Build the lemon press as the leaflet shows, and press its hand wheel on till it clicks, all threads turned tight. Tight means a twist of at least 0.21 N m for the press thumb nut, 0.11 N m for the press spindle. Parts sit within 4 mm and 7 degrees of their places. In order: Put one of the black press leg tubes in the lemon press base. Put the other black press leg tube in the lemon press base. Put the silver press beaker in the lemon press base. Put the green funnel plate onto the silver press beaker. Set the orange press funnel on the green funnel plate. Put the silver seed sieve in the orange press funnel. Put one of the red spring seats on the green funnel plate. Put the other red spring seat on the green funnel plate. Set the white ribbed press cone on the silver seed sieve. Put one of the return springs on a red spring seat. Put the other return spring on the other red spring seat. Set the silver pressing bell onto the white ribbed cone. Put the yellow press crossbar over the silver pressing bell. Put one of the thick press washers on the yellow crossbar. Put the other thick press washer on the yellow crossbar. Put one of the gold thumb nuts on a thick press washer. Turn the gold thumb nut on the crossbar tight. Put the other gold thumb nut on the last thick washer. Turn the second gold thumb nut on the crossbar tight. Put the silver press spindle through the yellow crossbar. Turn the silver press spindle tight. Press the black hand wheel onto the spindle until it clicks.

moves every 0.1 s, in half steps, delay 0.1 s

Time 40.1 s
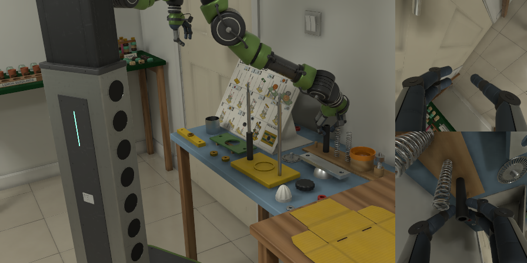C521 R601651637494588548401500487015t500484646i512517646m488514648e516552609 L478597805526588540451548427032t500525646i512476646m488476646e424534724

Rt500508497i500498499m500494498
Rt500514495i500495498m500490497
Rt500514495i500494497m500489497
R498494501i500492497
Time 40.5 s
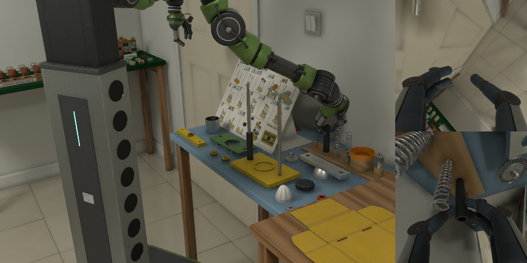C521 R601651637494588548401500487013t500484645i512515647m488513647e516552609 L478597805526588540451548427032t500525646i512476646m488476646e424534724

R498486501m500489496
R498472501t500510496
R497454499
R497442499
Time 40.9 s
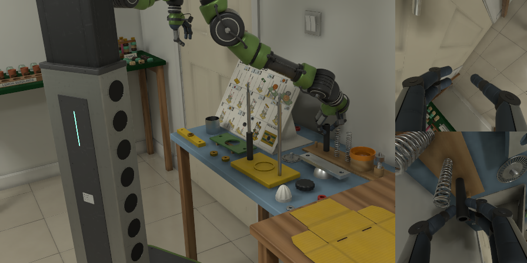C521 R601650637494588548401500487012t500485645i512515646m488513647e515553609 L478597805526588540451548427032t500525646i512476646m488476646e424534724

R497436499
R497448499
R497466499
hold
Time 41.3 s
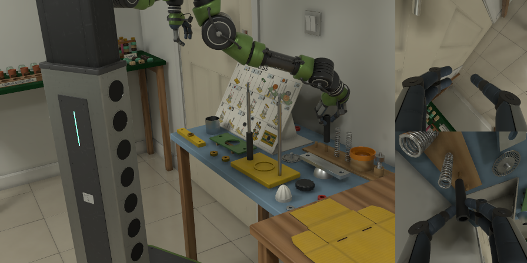C521 R601641637494588547401500487012t500485645i512515646m488513647e508555609 L478597805526588540451548427032t500525646i512476646m488476646e424534724

hold
hold
hold
R492492494
R486482488
